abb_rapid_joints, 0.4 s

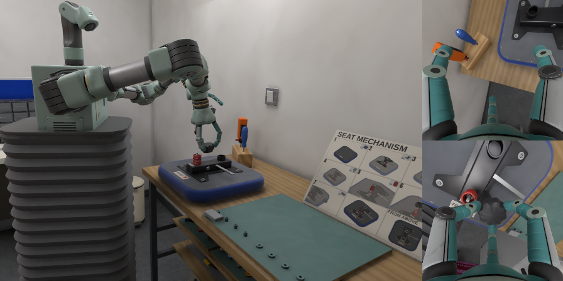R joints 110 14 -111 102 -107 81 -55, 497 -13 182, 16 2 -99, 44 -89 5, 46, tips 0 -31 146, 26 15 146, -27 15 147. L joints 62 61 -38 113 -132 103 -108, 535 306 266, 50 -31 -81, -50 -86 1, 142, tips 0 82 147, 71 -41 147, -71 -41 147. Torso joints 414. Base. Camera 338 -1136 479, 15 96 -24, 99 -15 3
T_ROB_R: MoveAbsJ [109.5,14.0,-111.1,101.5,-107.0,81.2,-55.1], vmax, fine, tool0;
T_ROB_R: g_MoveTo 46.0;
T_ROB_R: Set_thumb [0.0,-31.4,146.3];
T_ROB_R: Set_index [26.4,15.0,146.2];
T_ROB_R: Set_middle [-27.1,15.3,146.5];
T_ROB_L: MoveAbsJ [62.4,61.0,-37.8,113.3,-132.4,102.7,-108.4], vmax, fine, tool0;
T_ROB_L: g_MoveTo 142.1;
T_ROB_L: Set_thumb [0.0,82.0,146.6];
T_ROB_L: Set_index [71.1,-41.0,146.5];
T_ROB_L: Set_middle [-71.1,-41.0,146.5];
Set_torso [414.1];
Set_base [0.0,0.0,0.0];

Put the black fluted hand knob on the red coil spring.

T_ROB_R: MoveAbsJ [108.2,7.6,-108.8,94.7,-97.8,86.6,-64.1], vmax, fine, tool0;
T_ROB_R: g_MoveTo 31.1;
T_ROB_R: Set_thumb [0.0,-19.9,142.6];
T_ROB_R: Set_index [12.7,7.5,140.7];
T_ROB_R: Set_middle [-12.3,6.7,140.5];
T_ROB_L: MoveAbsJ [62.5,60.9,-37.8,113.3,-132.5,102.8,-108.3], vmax, fine, tool0;
Set_base [0.1,-0.1,0.0];
